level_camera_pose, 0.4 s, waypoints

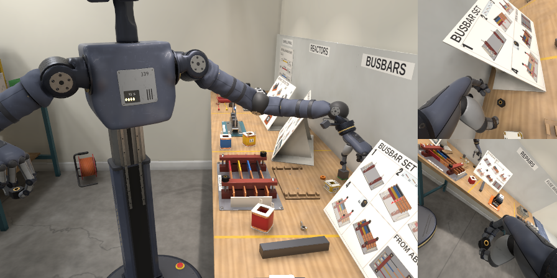R -428 339 586, -1 100 0, 100 0 -4, 21, tips 15 27 124, 24 63 125, 6 63 125, -10 43 55, -22 42 51. L 511 497 968, -2 100 0, -60 -1 80, 57, tips 16 -11 124, 24 -83 126, 6 -83 125, -10 -40 66, -22 -39 60. Base. Camera 1464, 0 36 93, 100 1 0
R393585396499600500600500496021t500500500i500500500m500500500r500500500l500500500 L628624492498600500440499580057t500500500i500500500m500500500r500500500l500500500 B500500500

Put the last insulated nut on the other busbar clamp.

R393585396499600500600501496007t501515496i498492498m501494498 L632639487499600500440499580057
